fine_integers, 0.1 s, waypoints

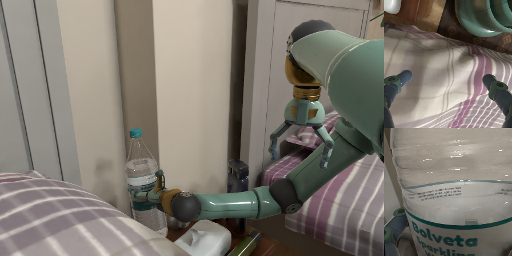R 609 -299 199, 67 -74 -9, -74 -67 0, 78, tips 0 -33 98, 0 56 91. L 319 -2 408, 0 0 -100, -88 47 0, 61, tips 0 36 96, 0 -36 97. Camera 504 416 605, -4 -95 -32, -100 4 0
60924,-29929,19910,18098,-8040,16619,7791,0,-3255,9801,0,5626,9125,31911,-214,40816,16096,-26957,60,6107,0,3595,9611,0,-3602,9657

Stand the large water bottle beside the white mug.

60965,-29895,19040,18118,-7984,16598,6377,0,760,8387,0,-866,8880,31897,-191,40818,16167,-26909,60,6060,0,3549,9609,0,-3560,9653
